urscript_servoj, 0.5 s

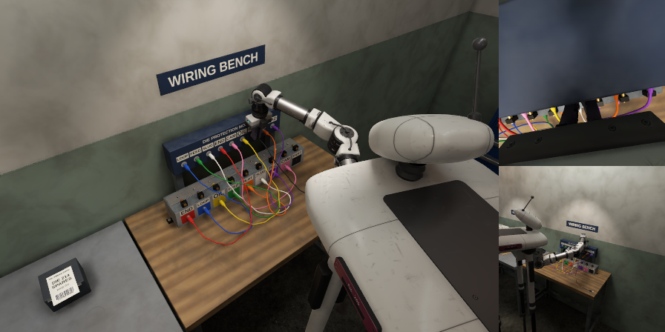R joints 24 102 -82 66 -85 94 22, 881 122 1072, 14 6 -99, 37 -93 0, 14. Torso joints 656. Base. Camera -212 439 1872, 73 -19 -65, -26 -97 -1
servoj([0.4156, 1.7744, -1.4380, 1.1586, -1.4902, 1.6337, 0.3825])
rq_move(224)
set_torso([0.656])
set_base([0.000, 0.000, 0.0000])

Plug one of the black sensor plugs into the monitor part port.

servoj([0.4471, 1.7744, -1.4285, 1.2157, -1.4992, 1.6062, 0.4090])
rq_move(254)
set_base([0.001, 0.000, 0.0011])
